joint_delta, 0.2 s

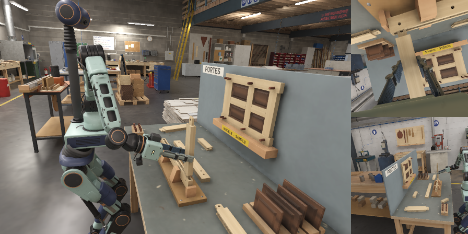R joints 86 42 9 103 83 63 -141, 386 -489 184, 94 0 -34, 0 100 0, 44. Torso joints 324. Base. Camera 109 -1151 564, 31 90 -30, 95 -31 4

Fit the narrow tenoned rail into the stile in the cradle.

R500508500499503499492490 B500500500
